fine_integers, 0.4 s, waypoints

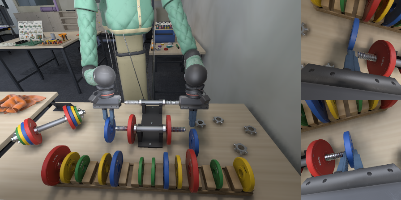R 728 -234 916, 32 -11 -94, -31 -95 0, 15. L 844 115 916, 33 -11 -94, -31 -95 0, 0. Base. Camera 1212 -159 1365, -78 19 -59, 26 96 -3
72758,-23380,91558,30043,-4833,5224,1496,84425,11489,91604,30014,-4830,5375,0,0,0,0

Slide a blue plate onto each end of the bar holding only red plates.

72856,-23366,91763,30016,-4829,5317,0,84543,11475,91498,30011,-4899,5264,3400,-2,-35,-2
